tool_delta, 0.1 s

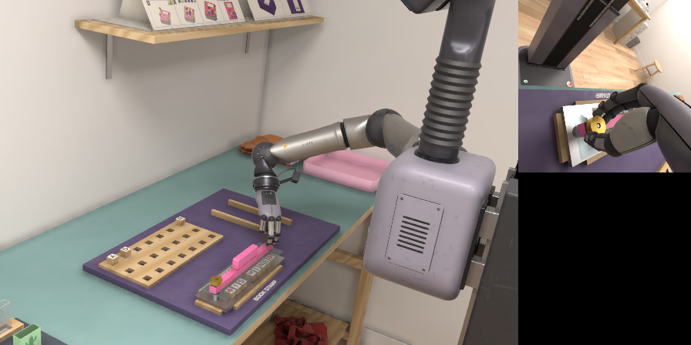R 95 644 1247, 0 100 1, 16 1 -99, 18, tips 13 23 104, 20 53 105, 6 54 105, -8 36 47. Base. Camera 726, 4 36 93, 99 -11 0

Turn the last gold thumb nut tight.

R500500499499500570485t500507498i500497499m500497499r500500500 B500500500
